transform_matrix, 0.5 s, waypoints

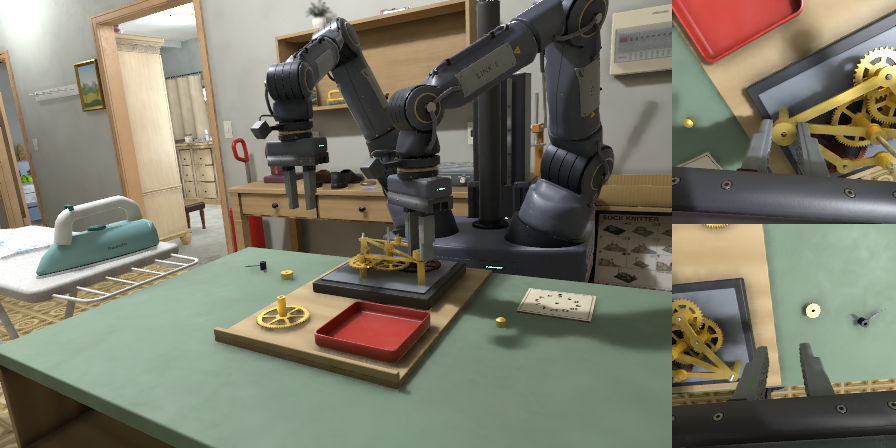R 455 -233 158, 0 0 -100, -1 -100 0, 30. L 482 16 91, 0 -1 -100, -53 -85 0, 22. Base. Camera 1162 298 311, -82 -53 -22, -53 85 -8
right matrix: 1.000 -0.011 0.002 0.455 -0.011 -1.000 0.001 -0.233 0.002 -0.001 -1.000 0.158; gripper: 0.030
left matrix: 0.846 -0.533 0.003 0.482 -0.533 -0.846 -0.007 0.016 0.006 0.004 -1.000 0.091; gripper: 0.022
base: 0.000 0.000 0.000

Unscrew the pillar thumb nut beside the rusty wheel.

right matrix: 1.000 -0.011 0.002 0.455 -0.011 -1.000 0.000 -0.232 0.002 0.000 -1.000 0.158
left matrix: 0.865 0.501 0.002 0.482 0.501 -0.865 -0.002 0.016 0.001 0.002 -1.000 0.092; gripper: 0.000
